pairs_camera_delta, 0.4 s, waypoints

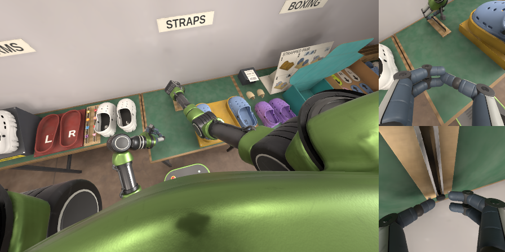R -117 -274 1004, -35 -16 92, -94 13 -33, 23, tips 0 -20 129, 12 19 130, -12 20 131. L -179 31 709, 16 -31 94, 90 45 -1, 0, tips 0 6 128, 12 -3 130, -12 -3 130. Base. Camera 1620, 0 -40 -92

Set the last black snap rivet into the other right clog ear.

R: position x=+0 y=+0 z=+0 grip=-15 thumb thumb_x=+0 thumb_y=+7 thumb_z=+0 index index_x=+0 index_y=-9 index_z=+0 middle middle_x=+0 middle_y=-9 middle_z=+0 | L: position x=+0 y=+0 z=+0 thumb thumb_x=+0 thumb_y=+0 thumb_z=+0 index index_x=+0 index_y=+0 index_z=-1 middle middle_x=+0 middle_y=+0 middle_z=-1 | base forward=+0 left=+0 turn_left=+0.0
